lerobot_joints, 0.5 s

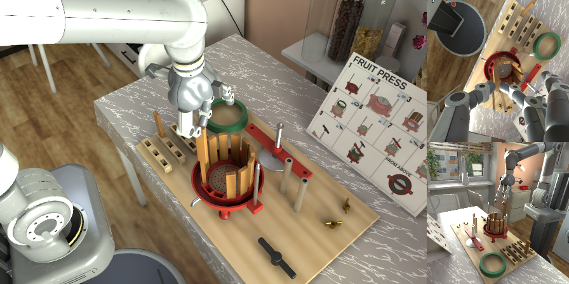R joints -16 -9 -12 119 -20 77 -56, 439 37 335, 7 6 -100, 78 62 9, 5, tips 0 -17 175, 30 96 176, 0 12 178, -30 98 175. Torso joints 706. Camera 265 -472 899, 24 60 -76, 90 -42 -5
{"j1.pos": -16.1, "j2.pos": -9.3, "j3.pos": -11.5, "j4.pos": 119.5, "j5.pos": -20.3, "j6.pos": 77.3, "j7.pos": -56.0, "grip.pos": 4, "thumb_x.pos": 0.0, "thumb_y.pos": -16.6, "thumb_z.pos": 175.0, "index_x.pos": 30.3, "index_y.pos": 96.5, "index_z.pos": 175.5, "middle_x.pos": 0.0, "middle_y.pos": 12.1, "middle_z.pos": 177.8, "ring_x.pos": -30.3, "ring_y.pos": 97.7, "ring_z.pos": 175.1, "t1.pos": 706.4}

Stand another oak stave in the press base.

{"j1.pos": -13.1, "j2.pos": -0.8, "j3.pos": -16.6, "j4.pos": 126.2, "j5.pos": -11.7, "j6.pos": 59.8, "j7.pos": -64.3, "grip.pos": 0, "thumb_x.pos": 0.0, "thumb_y.pos": 1.1, "thumb_z.pos": 166.9, "index_x.pos": 30.3, "index_y.pos": 94.5, "index_z.pos": 176.6, "middle_x.pos": 0.0, "middle_y.pos": -15.2, "middle_z.pos": 163.3, "ring_x.pos": -30.3, "ring_y.pos": 94.5, "ring_z.pos": 176.3, "t1.pos": 706.4}
